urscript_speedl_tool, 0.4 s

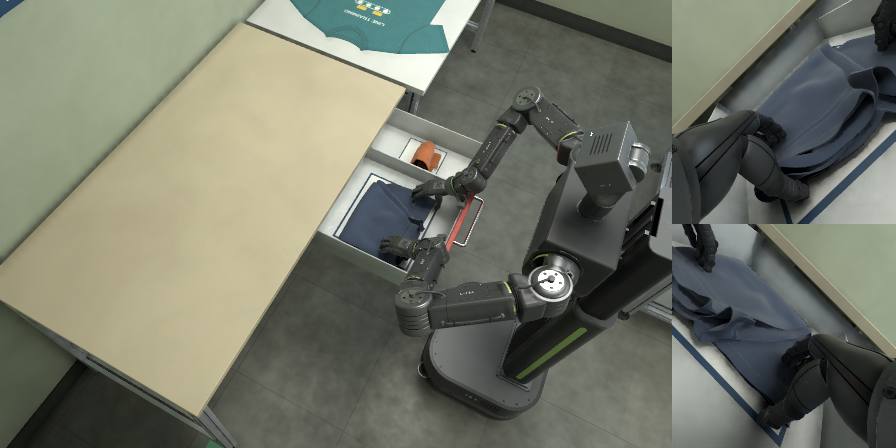R 376 1457 970, -14 99 -1, -95 -13 29, 69, tips 13 -3 104, 18 79 105, 3 78 105, -10 78 102, -23 78 91. L 264 1452 781, -8 99 12, 81 13 -57, 67, tips 12 1 104, 18 -79 105, 3 -78 105, -11 -78 103, -24 -79 90. Base. Camera 2158, 4 86 52, 100 -5 0

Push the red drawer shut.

speedl(in_tool([0.001, -0.014, -0.003, 0.13, 0.00, -0.01]), a=5) # right
rq_move(40) # right
set_thumb([0.000, 0.014, 0.003]) # right
set_index([0.000, 0.000, 0.000]) # right
set_middle([0.000, 0.000, 0.000]) # right
set_ring([0.000, 0.000, 0.000]) # right
set_little([0.000, 0.000, 0.000]) # right
speedl(in_tool([0.000, 0.012, -0.001, -0.12, 0.01, -0.01]), a=5) # left
rq_move(44) # left
set_thumb([0.000, 0.000, 0.000]) # left
set_index([0.000, 0.000, 0.000]) # left
set_middle([0.000, 0.000, 0.000]) # left
set_ring([0.000, 0.000, 0.000]) # left
set_little([0.000, 0.000, 0.000]) # left
set_base([0.000, 0.000, 0.000])
